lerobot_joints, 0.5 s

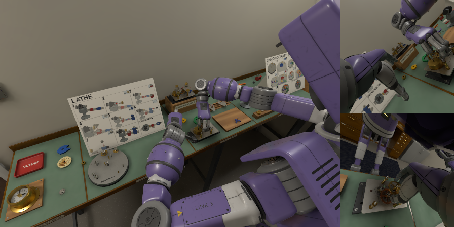R joints 100 -7 -75 26 107 -106 -117, 495 50 64, -10 5 -99, -88 46 11, 42, tips 16 18 124, 24 76 125, 6 75 125, -10 41 62. L joints 53 69 -40 120 45 -29 22, 527 205 117, 42 -19 -89, -75 48 -45, 96, tips 15 12 123, 24 -105 124, 6 -106 125, -10 -40 66. Torso joints 444. Base. Camera 31 498 713, 66 -34 -67, -46 -89 0
{"right_j1.pos": 99.8, "right_j2.pos": -7.4, "right_j3.pos": -75.1, "right_j4.pos": 25.8, "right_j5.pos": 106.8, "right_j6.pos": -105.6, "right_j7.pos": -116.6, "right_grip.pos": 44, "right_thumb_x.pos": 15.5, "right_thumb_y.pos": 18.0, "right_thumb_z.pos": 124.1, "right_index_x.pos": 23.8, "right_index_y.pos": 75.8, "right_index_z.pos": 125.4, "right_middle_x.pos": 6.2, "right_middle_y.pos": 75.2, "right_middle_z.pos": 124.7, "right_ring_x.pos": -9.8, "right_ring_y.pos": 41.1, "right_ring_z.pos": 62.5, "left_j1.pos": 52.5, "left_j2.pos": 68.7, "left_j3.pos": -40.2, "left_j4.pos": 119.7, "left_j5.pos": 45.4, "left_j6.pos": -29.0, "left_j7.pos": 22.2, "left_grip.pos": 100, "left_thumb_x.pos": 15.1, "left_thumb_y.pos": 12.3, "left_thumb_z.pos": 123.0, "left_index_x.pos": 23.9, "left_index_y.pos": -105.4, "left_index_z.pos": 124.3, "left_middle_x.pos": 6.1, "left_middle_y.pos": -106.2, "left_middle_z.pos": 125.3, "left_ring_x.pos": -9.8, "left_ring_y.pos": -39.9, "left_ring_z.pos": 65.9, "t1.pos": 444.3, "forward.pos": 0.0, "left.pos": 0.0, "turn_left.pos": 0.0}

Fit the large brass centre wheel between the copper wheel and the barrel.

{"right_j1.pos": 99.3, "right_j2.pos": -6.2, "right_j3.pos": -74.8, "right_j4.pos": 28.8, "right_j5.pos": 106.9, "right_j6.pos": -105.0, "right_j7.pos": -114.8, "right_grip.pos": 41, "right_thumb_x.pos": 15.7, "right_thumb_y.pos": 19.4, "right_thumb_z.pos": 124.0, "right_index_x.pos": 23.7, "right_index_y.pos": 74.8, "right_index_z.pos": 125.3, "right_middle_x.pos": 6.2, "right_middle_y.pos": 74.6, "right_middle_z.pos": 124.6, "right_ring_x.pos": -9.7, "right_ring_y.pos": 41.1, "right_ring_z.pos": 62.4, "left_j1.pos": 52.5, "left_j2.pos": 68.7, "left_j3.pos": -40.2, "left_j4.pos": 119.7, "left_j5.pos": 45.4, "left_j6.pos": -29.0, "left_j7.pos": 22.2, "left_grip.pos": 100, "left_thumb_x.pos": 15.0, "left_thumb_y.pos": 12.0, "left_thumb_z.pos": 123.1, "left_index_x.pos": 23.5, "left_index_y.pos": -105.6, "left_index_z.pos": 124.3, "left_middle_x.pos": 5.5, "left_middle_y.pos": -106.2, "left_middle_z.pos": 125.3, "left_ring_x.pos": -9.8, "left_ring_y.pos": -39.9, "left_ring_z.pos": 65.8, "t1.pos": 444.3, "forward.pos": 0.0, "left.pos": 0.1, "turn_left.pos": 0.0}
